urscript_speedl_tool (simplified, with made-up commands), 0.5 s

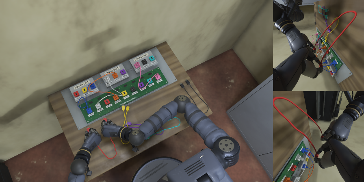R -122 1337 327, -31 56 77, -93 0 -38, 2, tips 15 35 124, 16 60 125, 7 44 63, -10 42 56, -22 42 51. L -203 1339 278, -39 56 73, -88 0 -47, 4, tips 16 -33 124, 16 -58 125, 7 -45 63, -10 -43 56, -22 -42 51. Base. Camera 1489, 2 94 35, 100 -3 0

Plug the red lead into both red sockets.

right: speedl(in_tool([0.001, 0.002, 0.000, 0.00, 0.00, 0.00]), a=5)
right: rq_move(255)
right: set_thumb([0.000, 0.000, 0.000])
right: set_index([0.000, 0.000, 0.000])
right: set_middle([0.000, 0.000, 0.000])
right: set_ring([0.000, 0.000, 0.000])
right: set_little([0.000, 0.000, 0.000])
left: speedl(in_tool([-0.001, 0.002, -0.001, 0.00, 0.00, 0.00]), a=5)
left: rq_move(255)
left: set_thumb([0.000, 0.000, 0.000])
left: set_index([0.000, 0.000, 0.000])
left: set_middle([0.000, 0.000, 0.000])
left: set_ring([0.000, 0.000, 0.000])
left: set_little([0.000, 0.000, 0.000])
set_base([0.000, 0.000, -0.181])
